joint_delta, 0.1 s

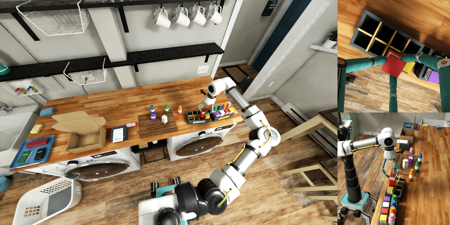R joints 122 62 -109 81 -82 95 -69, 569 -410 1189, 14 -4 -99, -8 -100 3, 35, tips 0 -22 198, 21 11 199, -23 12 199. Torso joints 418. Camera 57 -24 1935, 59 -10 -80, -18 -98 -1

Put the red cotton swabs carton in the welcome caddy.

R475515496528486465518485t500505499i485496496m516495496
